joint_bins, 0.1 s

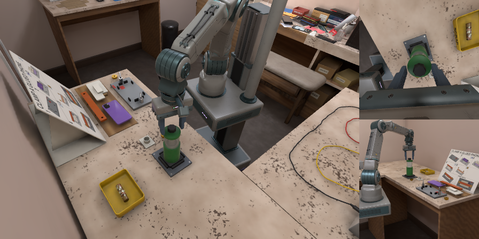R joints -64 25 -31 85 13 73 122, 452 355 1027, 1 0 -100, 100 -1 1, 56. Torso joints 433. Camera 645 785 1532, -32 -63 -70, -90 43 3

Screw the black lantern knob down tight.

137 126 141 128 122 127 133 222 128
